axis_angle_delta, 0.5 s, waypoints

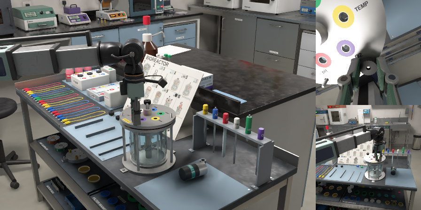R 587 -414 995, 0 -1 -100, -43 -90 1, 26. Base. Camera -18 -1361 1501, 55 75 -38, 80 -60 -2

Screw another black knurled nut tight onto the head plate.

position: 0.0 0.1 0.1; rotation: 0.01 0.00 1.00 41.1; gripper: 4.1
